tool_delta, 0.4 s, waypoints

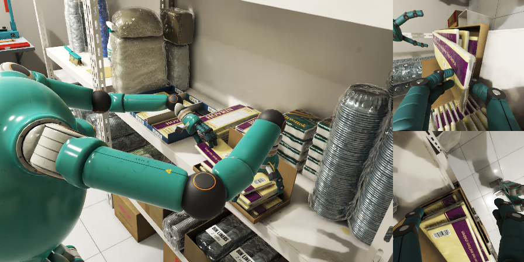R 210 608 715, 0 100 2, -97 0 -23, 126, tips 0 -75 145, 12 74 146, -12 74 146. L 86 645 1018, 63 45 -63, -25 89 39, 13, tips 0 15 146, 12 -16 147, -12 -15 147. Base. Camera 1564, 3 50 87, 100 -5 0

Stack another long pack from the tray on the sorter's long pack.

R504498498500500500500i500500501m500500500 L500501498500501500487t500497499i500506499m500508500 B500500500
